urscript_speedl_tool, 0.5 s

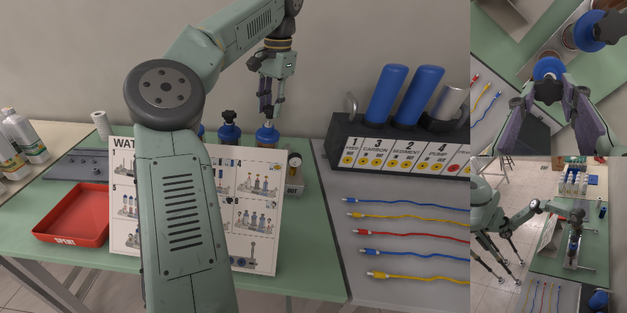R 98 260 559, 0 100 0, -60 0 80, 37. Base. Camera 544, 0 61 79, 100 0 0

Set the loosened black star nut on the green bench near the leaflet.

speedl(in_tool([0.053, -0.177, -0.055, 0.00, -0.01, 1.39]), a=5)
rq_move(194)
set_base([0.000, 0.000, 0.000])
